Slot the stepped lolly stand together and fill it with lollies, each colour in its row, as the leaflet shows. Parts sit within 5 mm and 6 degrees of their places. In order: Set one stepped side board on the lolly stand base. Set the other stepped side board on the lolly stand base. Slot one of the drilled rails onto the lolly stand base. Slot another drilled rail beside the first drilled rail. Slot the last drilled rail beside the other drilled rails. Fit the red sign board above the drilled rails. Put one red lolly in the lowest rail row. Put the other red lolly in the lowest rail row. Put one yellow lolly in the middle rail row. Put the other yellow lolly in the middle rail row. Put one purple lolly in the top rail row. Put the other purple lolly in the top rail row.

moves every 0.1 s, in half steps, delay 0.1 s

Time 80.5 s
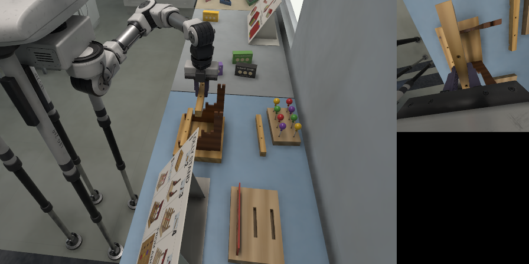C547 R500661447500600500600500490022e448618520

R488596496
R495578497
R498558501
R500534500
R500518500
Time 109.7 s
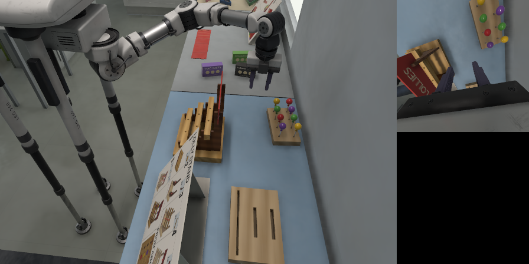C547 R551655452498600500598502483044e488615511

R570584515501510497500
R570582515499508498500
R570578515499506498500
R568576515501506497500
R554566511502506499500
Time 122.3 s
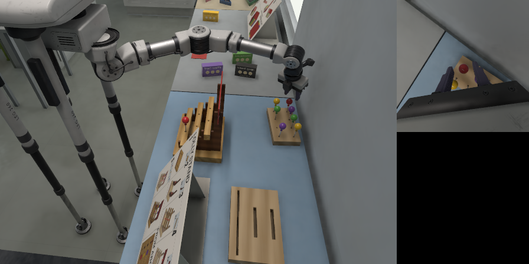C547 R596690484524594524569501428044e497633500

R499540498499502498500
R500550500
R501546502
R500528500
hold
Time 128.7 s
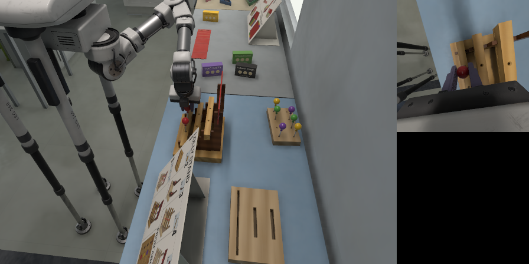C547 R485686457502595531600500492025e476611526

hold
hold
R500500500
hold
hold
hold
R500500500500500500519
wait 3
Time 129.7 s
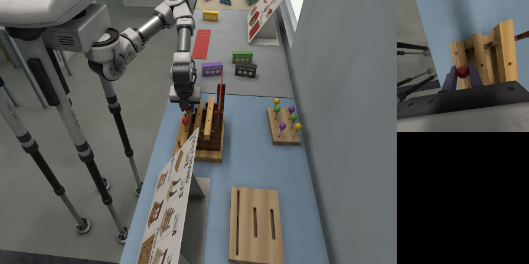C547 R485687457503595531600500492034e476612526

hold
hold
R500494500
R500476500
R501452502
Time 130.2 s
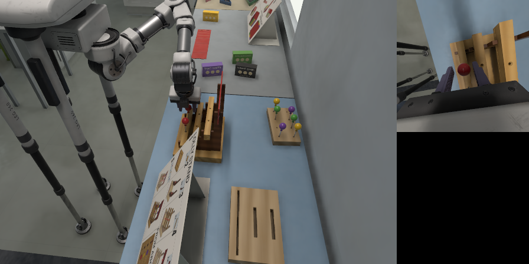C547 R485686457502595531600500492044e476611526

R501426504
R507410515498500501500
R520408534496500501500
R533424554494498502500
R547450573492498503500
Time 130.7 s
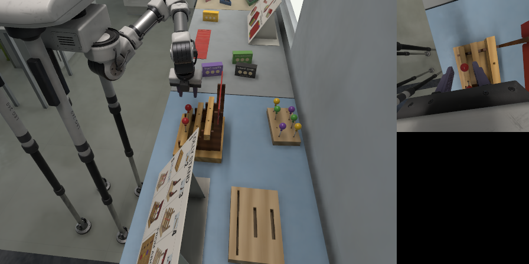C547 R487670459503595530600500491044e467604531

R561476581490498501500
R569498582490498501500e448530547
R576510576490498501500e457510529
R585518565489498499500e480510515
R595522551489498499500
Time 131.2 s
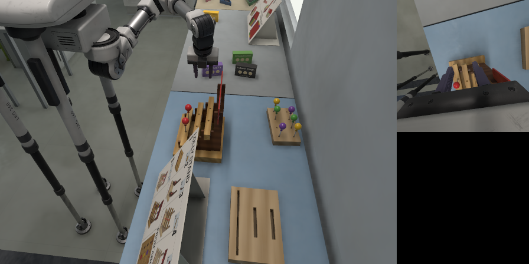C547 R503662480500598521600501493044e453609543

R602526536489498499500
R606528522491498499500
R608528508491498499500
R608528500492498501500
R609528493494498500500
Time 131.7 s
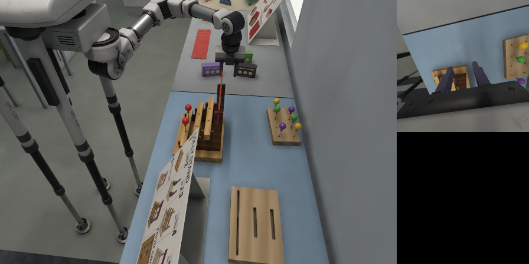C547 R529668489499599511600501495044e461616540

R610528489493498498500
R609530487493498498500
R608532488493500498500
R606534484495500497500
R604538484495498497500
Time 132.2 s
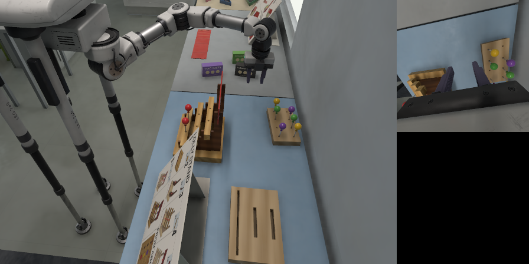C547 R557675487498600504600502497044e479623527

R598544484495498497500
R582548486495500497500
R555548488
R529540492
R511526496
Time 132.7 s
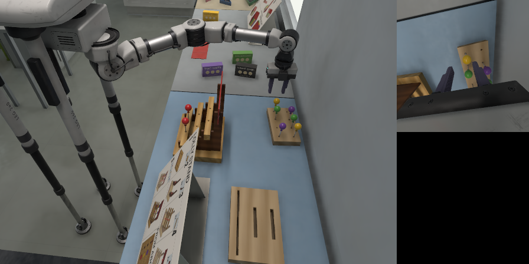C547 R578685484499600499600501497044e493631509

R504512499
R502506499
hold
hold
hold
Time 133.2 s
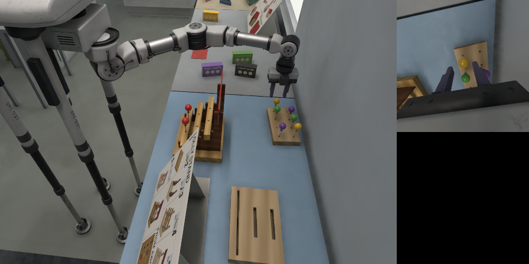C547 R581690484499600500600501497044e494633507

R498520501
R498540501498498501500
R500550500
R500544500
R500526500
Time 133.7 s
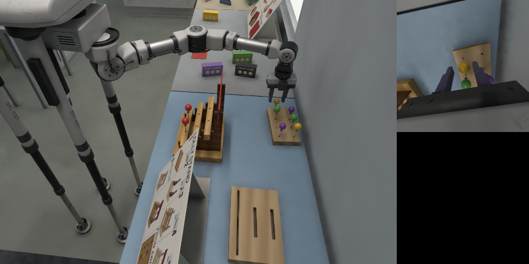C547 R580698484499600499600501498044e494636508

hold
R500500500
R500500500500500500460
R500500500501500502460
R500500500501500502460
R500500500500500500463
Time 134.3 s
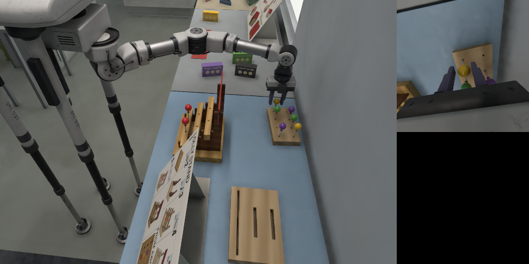C547 R580700484498600499600502498030e494638508

hold
hold
hold
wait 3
R500480500
R499458498
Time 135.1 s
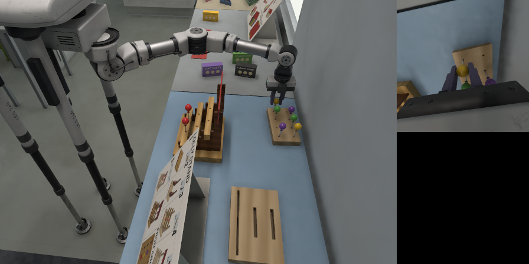C547 R580700484499600499600501498025e494638508

R494438500
R484430501
R460424505
R433426507
R413438510500502500500
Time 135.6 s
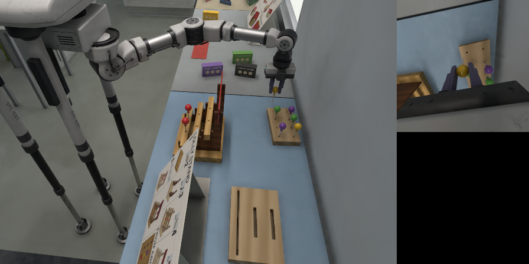C547 R575683484499600499600501498025e491630512

R400450510
R394462510
R392468511499502503500e430488569
R391472509
R389476509
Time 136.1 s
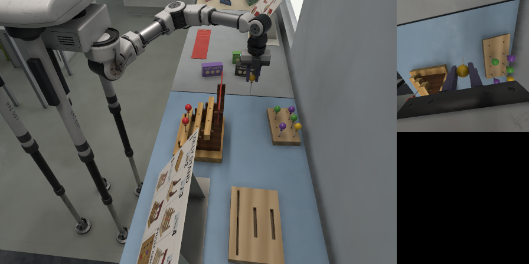C547 R548671487500600499600500496025e474623532

R389480507501502504500
R388480506
R388480499
R389480490499502503500
R396480471
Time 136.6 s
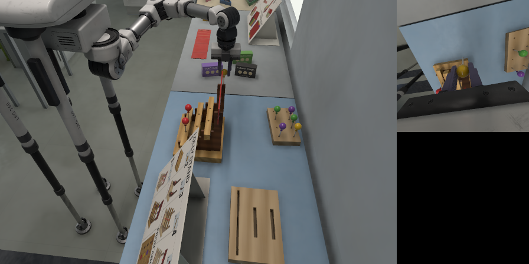C547 R519665487499600500600501495025e454619545

R406478451499502503500
R425478426499502503500
R446480406
R463482394498504501500
R474486389
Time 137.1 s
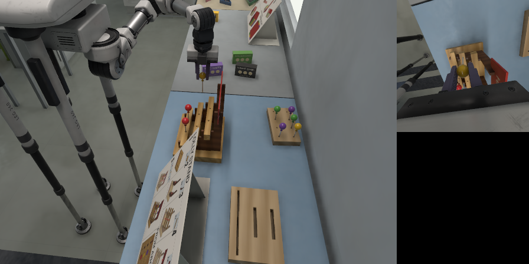C547 R500660473499600500600501494025e450614546

R481492386
R486504387
R489524398498502501500
R492542412e579528440
R496550444e561548463
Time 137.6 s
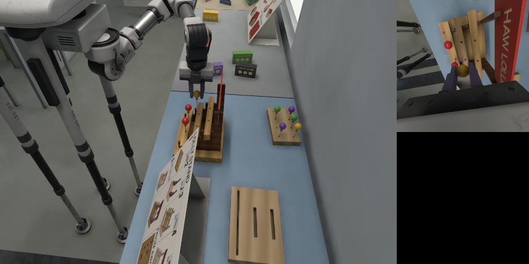C547 R495661442498600500600502492025e469606530

R499550473
R502534493
R499518498
R500508500
R500504500
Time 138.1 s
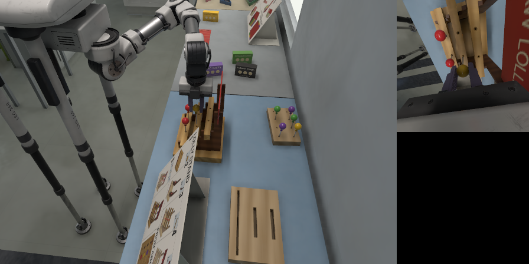C547 R495670437498600499600502491025e477613525

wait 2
R501502502
R503506501
R503510501
R503510501
R501510502
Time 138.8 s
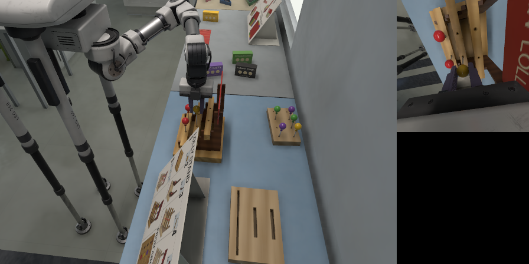C547 R495672437498600499600502491025e478614525

R500510500
R500510500
R500510500
R500510500502500499500
R500510500
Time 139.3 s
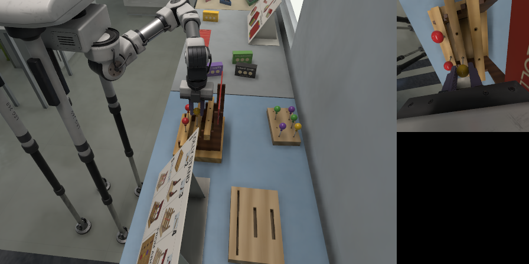C547 R495675437498600499600502491025e478615526

R500510500
R500510500
R500510500
R500510500
R500508500
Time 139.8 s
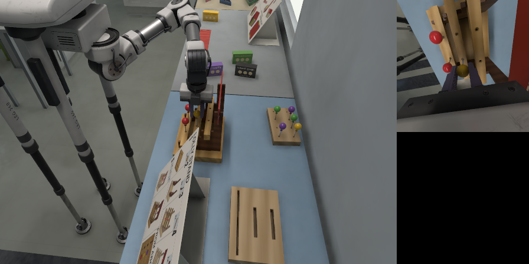C547 R495677437499600500600501491025e478616525

hold
R500500500
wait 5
R500500500500500500519
hold
hold
hold
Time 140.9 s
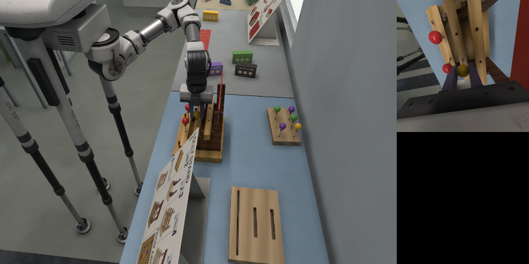C547 R495678437499600500600501491025e478616525

hold
hold
R500488500
R500468500
R500442500
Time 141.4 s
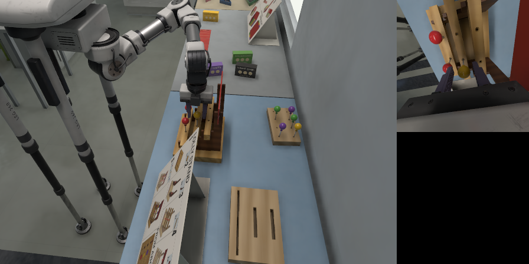C547 R495677437499600500600501491044e478616525

R503418501
R511400501498500501500
R522392501496498501500
R539398502496496501500
R560410503494492502500
